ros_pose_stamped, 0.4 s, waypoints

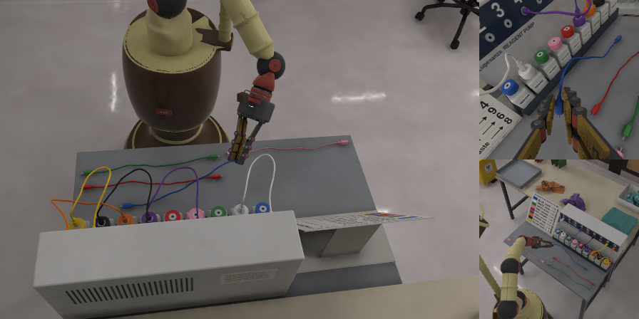R 511 298 864, 73 -21 -65, -49 -82 -29, 14. Base. Camera 1243 291 1904, -57 1 -82, -10 99 8
pose: {position: {x: 0.5114, y: 0.2982, z: 0.8638}, orientation: {x: -0.856, y: 0.300, z: -0.420, w: 0.024}}
gripper: {position: 0.0139}
base: {forward: 0.0000, left: 0.0000, turn_left: 0.000}

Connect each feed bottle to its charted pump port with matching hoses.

pose: {position: {x: 0.5173, y: 0.3378, z: 0.8865}, orientation: {x: -0.803, y: 0.131, z: -0.580, w: 0.033}}
gripper: {position: 0.0003}
base: {forward: -0.0002, left: 0.0000, turn_left: 0.000}
